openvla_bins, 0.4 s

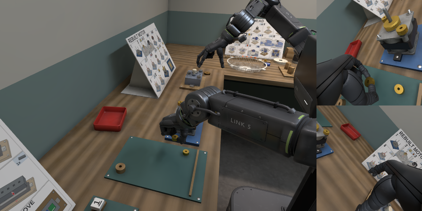R 224 -171 901, -2 86 51, -99 -7 8, 81, tips 13 -11 103, 20 88 105, 6 90 105, -8 34 56, -18 33 50. L 49 102 637, -2 86 51, 63 41 -66, 7, tips 14 -25 90, 15 -52 92, 5 -38 53, -8 -36 48, -18 -35 44. Base. Camera 482, 2 -86 -51

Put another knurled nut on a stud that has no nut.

128 128 128 128 128 128 255 128 128 128 128 128 128 128 128 128 128 128 128 128 128 128 135 80 164 128 128 128 0 129 127 128 129 128 128 128 128 127 128 128 128 128 128 128 128 128 128
